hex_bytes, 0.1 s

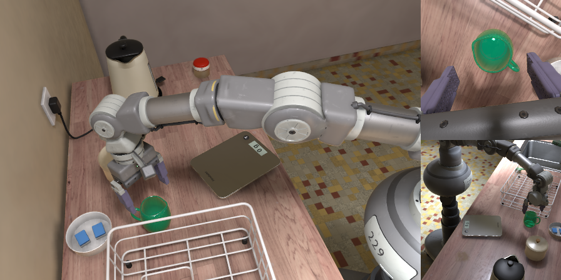R -183 652 464, 13 99 -10, -65 1 -76, 94. Camera 774, -4 72 69, 100 5 0

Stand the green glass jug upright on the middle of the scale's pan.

7FA7FF807800800800000
